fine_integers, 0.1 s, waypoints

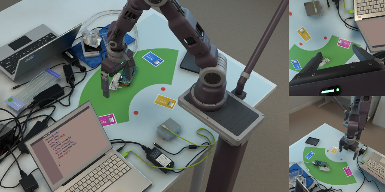R 403 144 190, 1 0 -100, -6 100 0, 106. Camera -460 951 1458, 45 -49 -75, -72 -69 3
40324,14361,18999,-882,31305,70,10643

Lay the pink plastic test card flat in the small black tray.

40787,14657,17320,-2791,30950,93,7000
